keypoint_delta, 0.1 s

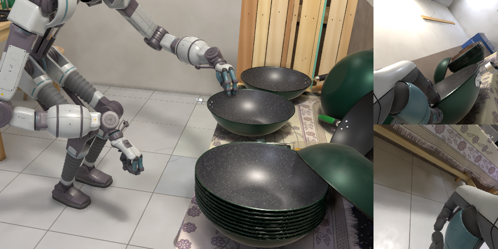R -224 1013 1475, -1 99 -10, 77 -5 -63, 0, tips 24 47 133, 27 70 135, 9 56 78. L 205 702 1677, 23 74 -63, -24 67 70, 0, tips 22 -50 152, 31 -67 155, 6 -68 154. Base. Camera 1347, 1 46 89, 100 -2 0

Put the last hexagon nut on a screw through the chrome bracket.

R500500500500500500500500500t501504498i500497498m500500500 L472500498513500505516500506t502480492i498516493m501507497 B500500500
